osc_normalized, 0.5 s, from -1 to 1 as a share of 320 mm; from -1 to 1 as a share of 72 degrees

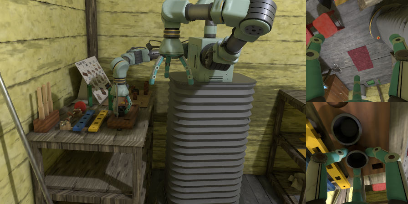R 490 45 823, 0 -1 -100, -58 81 -1, 43, tips 0 -30 146, 26 15 146, -25 15 146. L 289 392 1068, 0 0 -100, 0 -100 0, 142, tips 0 82 147, 71 -41 147, -71 -41 147. Base. Camera 441 1311 1253, -10 -95 -29, -100 9 3

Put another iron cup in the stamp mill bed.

[0.000, 0.001, -0.001, 0.000, 0.000, 0.000, 0.32, 0.000, -0.048, 0.012, 0.055, 0.034, 0.019, -0.059, 0.032, 0.021, 0.000, 0.000, 0.000, 0.000, 0.000, 0.000, -1.00, 0.000, 0.000, 0.000, 0.000, 0.000, 0.000, 0.000, 0.000, 0.000, 0.000, 0.000, 0.000]
